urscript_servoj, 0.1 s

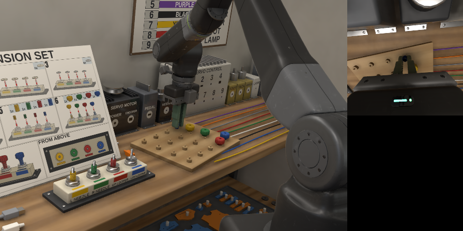R joints -12 61 62 0 57 -21, 689 66 32, 0 0 -100, 54 -84 0, 11. Torso joints 462. Base. Camera -448 431 492, 90 -28 -34, -25 -96 11
servoj([-0.2070, 1.0671, 1.0757, 0.0009, 0.9997, -0.3586])
rq_move(229)
set_torso([0.462])
set_base([0.000, 0.000, 0.0000])

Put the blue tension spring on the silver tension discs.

servoj([-0.2077, 1.0450, 1.0745, 0.0010, 1.0229, -0.3578])
rq_move(242)
